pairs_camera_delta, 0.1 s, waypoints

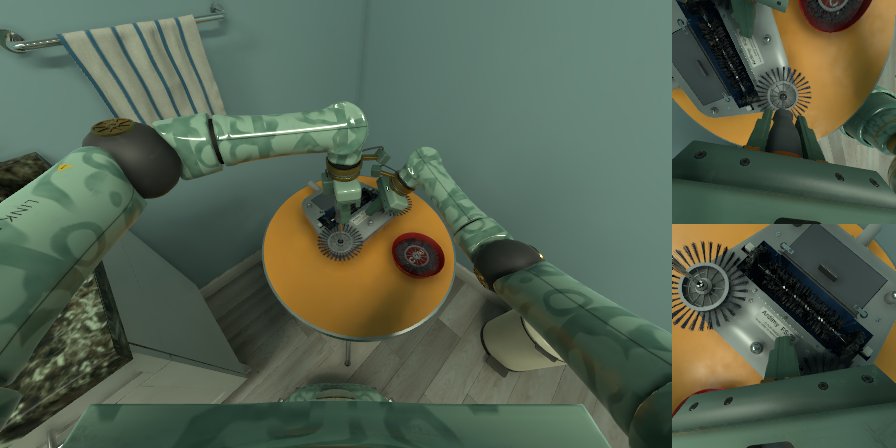R 106 -39 695, -51 50 70, -12 -85 52, 0. L 17 -28 537, 1 62 78, 16 77 -61, 32. Base. Head 0 52. Camera 1335, 0 -62 -79

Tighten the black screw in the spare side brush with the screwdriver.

R: position x=+0 y=+5 z=+5 rotation rx=-0.2 ry=+0.3 rz=-0.3 grip=+1 | L: position x=-1 y=+4 z=+2 rotation rx=-0.1 ry=+31.2 rz=+38.8 grip=-32 | base forward=+0 left=+0 turn_left=+0.0 | head pan=-0.4 tilt=-0.1
